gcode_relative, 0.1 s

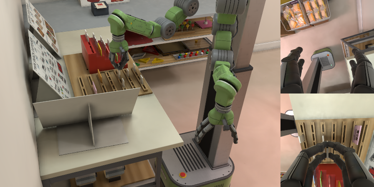R 489 -74 1010, 0 0 -100, 100 0 0, 0, tips 19 -5 146, 18 6 146, -18 8 147, -18 -7 148. L 244 507 971, 0 0 -100, 95 -32 0, 126, tips 18 74 147, 18 -74 147, -18 -74 147, -18 74 147. Base. Camera 840 1282 1872, -26 -76 -60, -95 32 2

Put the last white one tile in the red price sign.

T1 G91 G1 X6.6 Y-20.1 Z8.5
